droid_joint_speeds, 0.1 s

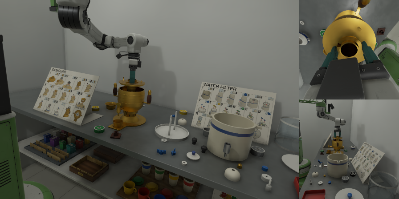R joints -26 74 95 126 -74 -95 -41, 580 -195 259, 0 0 -100, -86 -52 0, 75. Torso joints 507. Base. Camera -353 -776 469, 86 42 -28, 46 -88 9

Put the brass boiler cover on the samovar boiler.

[-0.04, -0.09, 0.15, -0.05, 0.16, 0.08, 0.05, 0.31, -0.001, 0.000, 0.000, 0.00]
